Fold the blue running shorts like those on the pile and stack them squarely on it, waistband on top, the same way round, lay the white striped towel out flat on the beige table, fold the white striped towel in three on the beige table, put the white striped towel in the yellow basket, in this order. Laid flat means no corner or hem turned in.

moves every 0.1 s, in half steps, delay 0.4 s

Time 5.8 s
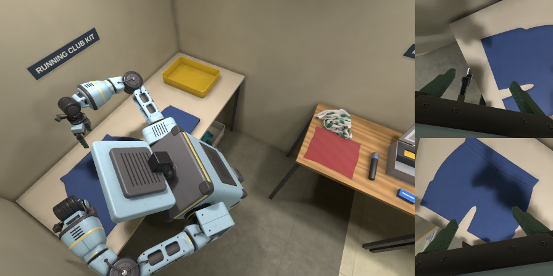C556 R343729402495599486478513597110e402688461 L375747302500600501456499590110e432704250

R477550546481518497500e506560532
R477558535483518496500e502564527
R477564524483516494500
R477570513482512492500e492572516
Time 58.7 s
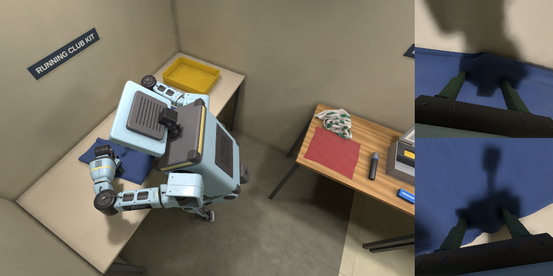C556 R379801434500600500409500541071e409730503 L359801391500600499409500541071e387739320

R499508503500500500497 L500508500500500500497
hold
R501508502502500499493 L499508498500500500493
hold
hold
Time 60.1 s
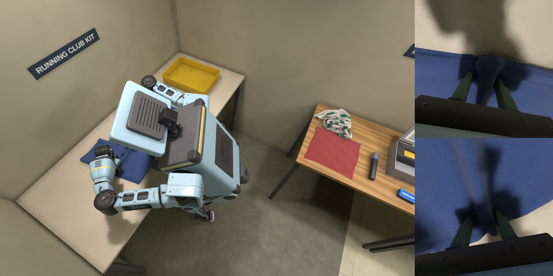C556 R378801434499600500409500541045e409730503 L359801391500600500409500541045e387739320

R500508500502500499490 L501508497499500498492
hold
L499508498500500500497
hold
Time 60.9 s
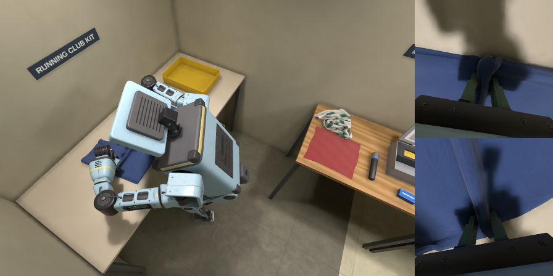C556 R378801434499600500409499541026e409730503 L359801391500600500409500541025e387739319

R501508502500500500490 L501510497499500498491
hold
L499508498
hold
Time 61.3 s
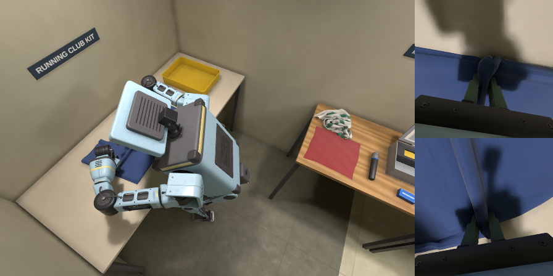C556 R378801434500600500409500541019e409730503 L359801391500600500409500541019e387739320

R501508502502500499495 L497508499500500500494
R501508502502500499495 L499508498500500500494
hold
hold
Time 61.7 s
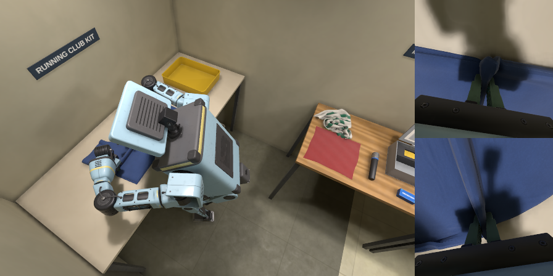C556 R378801434499600499409499541010e409730503 L359801391501600500409500541012e387739320

hold
L499510498
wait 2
R501496502 L499496498
R501482502 L499482498
R500464500 L497464499
R500452500499500498500 L499452498
R500446500 L500446500
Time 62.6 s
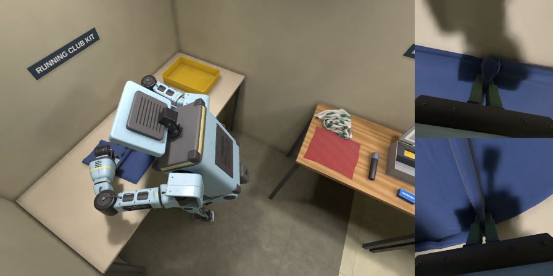C556 R378801434499600500409499541007e409730503 L359801391500600500409500541008e387739320

R501448502 L500446500498500501500
R498446501 L500446500
R498448501e503468497 L500446500e501482502
R500448500 L500446500e502472499
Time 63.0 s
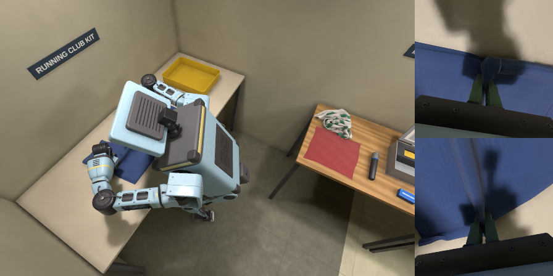C556 R378794434500600500409500541007e410727504 L359794391501600500409500541008e387736319

R500448500502500499500 L500448500e501464504
R500448500 L500448500
R497444499 L500444500500498500500
R499448498499498498500 L501448497
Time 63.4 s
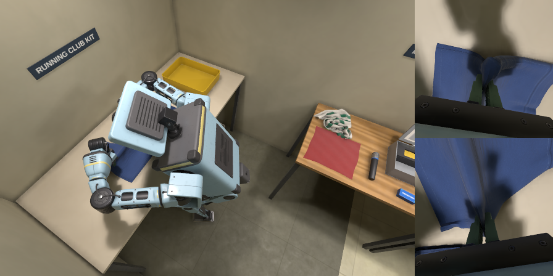C556 R378781434500600500409500541007e411720504 L359781391500600499409500541008e387728320

R499446496 L501446497
R499448496 L500446496500498500500
R499448496e506468493 L500446496
R499448496500498500500 L500446496
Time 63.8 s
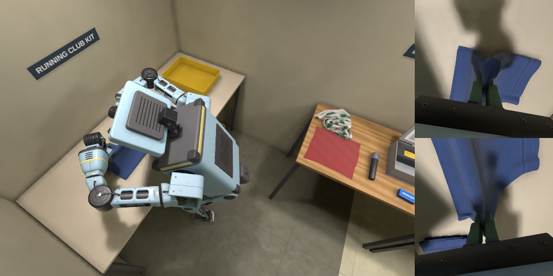C556 R378771434500600500409500541007e412716503 L359771391500600499409500541008e388723320

R499446496 L503448497
R499446496 L502446495500498500500e511458500
R498448494502498499500 L500446496e513452501
R498452494 L500452494501498502500e512458502
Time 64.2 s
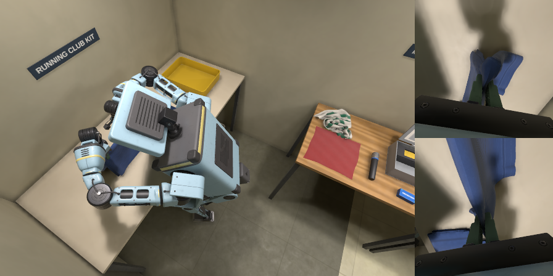C556 R378758433501600500408501540007e413709502 L359758390500600499408501540008e389716321

R499460496 L502460495
R497468499 L500468496
R499478498 L501476497e506480504
R499488498 L500488500
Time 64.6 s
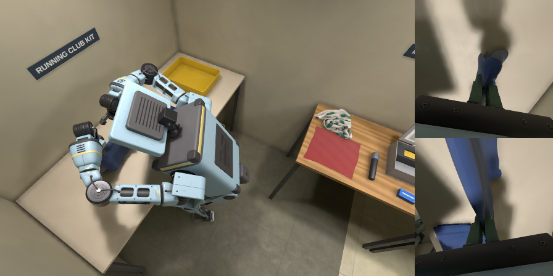C556 R377748433501600500408501539007e413705500 L359747389500600499408500539008e391709321

hold
hold
hold
hold
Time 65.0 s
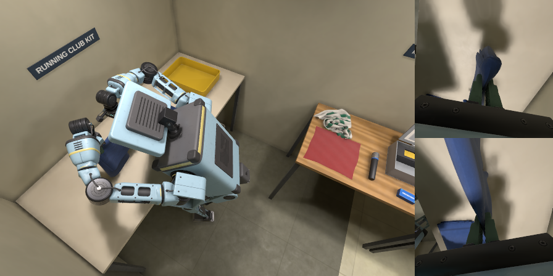C556 R377740432501600500408501539007e413702497 L359740388500600500408500539008e392704321

hold
hold
hold
hold
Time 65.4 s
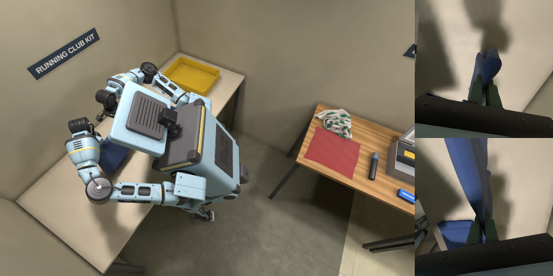C556 R377740432501600500408501539007e413702497 L359740388500600500408500539008e392704321

hold
hold
hold
hold
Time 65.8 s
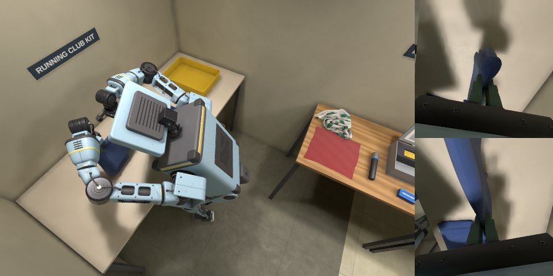C556 R377740432501600500408501539007e413702497 L359740388500600500408500539008e392704321

hold
hold
hold
hold
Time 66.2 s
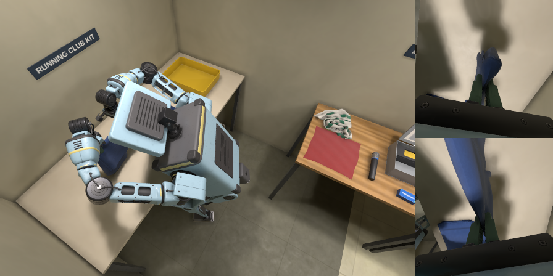C556 R377740432501600500408501539007e413702497 L359740388500600500408500539008e392704321

hold
hold
hold
hold
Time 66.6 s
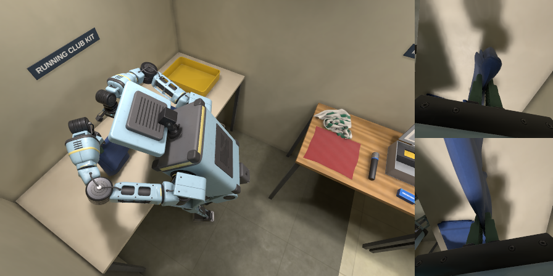C556 R377740432501600500408501539007e413702497 L359740388500600500408500539008e392704321

hold
hold
hold
hold
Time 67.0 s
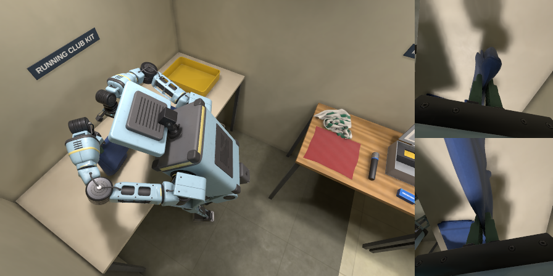C556 R377740432501600500408501539007e413702497 L359740388500600500408500539008e392704321

hold
hold
hold
hold
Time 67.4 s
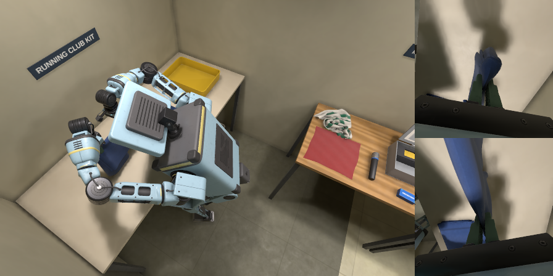C556 R377740432501600500408501539007e413702497 L359740388500600500408500539008e392704321

hold
hold
hold
hold
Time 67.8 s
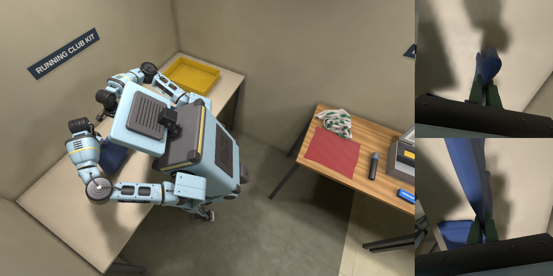C556 R377740432501600500408501539007e413702497 L359740388500600500408500539008e392704321

hold
hold
hold
R496498495500494504500 L503498490501494502500
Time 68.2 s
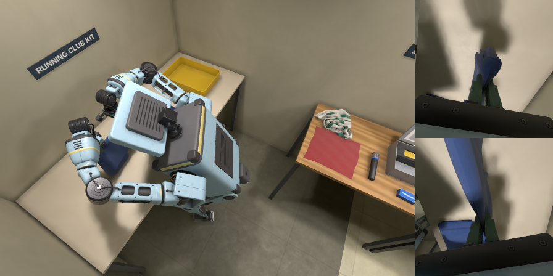C556 R377740432501600500408501539007e413702497 L359740388500600500408500539008e392704321

R491498489500490506500 L506498483501488504500
R486498482501486508500 L508496473503486507500
R483496479502482510500 L509496468504482509500
R480496478503480512500 L509496468504480509500
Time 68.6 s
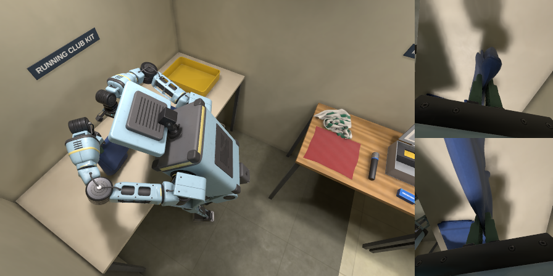C556 R377740432501600500408501539007e413702497 L359740388500600500408500539008e392704321

R479498476503480512500 L511498468502480510500
R478500477503480512500 L511498468502480510500
R479500474502480510500 L511498470502480510500
R479498474502480510500e493496481 L510498470502480510500
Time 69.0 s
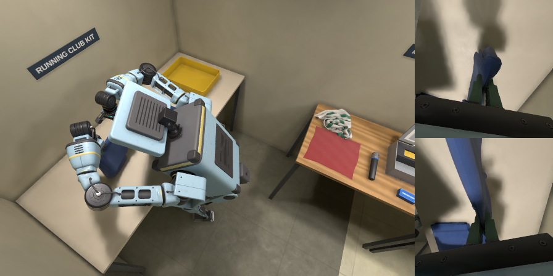C556 R374739428494600501404494527007e411701494 L361740382494600501404494527008e394703311

R479500474500480511500e495492483 L510500470500480511500
R476500473501480513500e493498483 L511500470500480511500
R478500472500480511500e491502482 L512500471500480511500
R478500472500480511500 L510500472500480511500
